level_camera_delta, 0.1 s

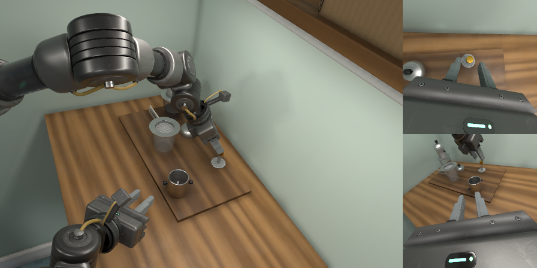R -57 572 427, 39 36 85, 91 0 -42, 24. L 126 615 674, 51 85 12, 23 0 -97, 40. Camera 710, 8 65 75, 99 -13 0

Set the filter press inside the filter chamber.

R500500500 L510517502500500500500
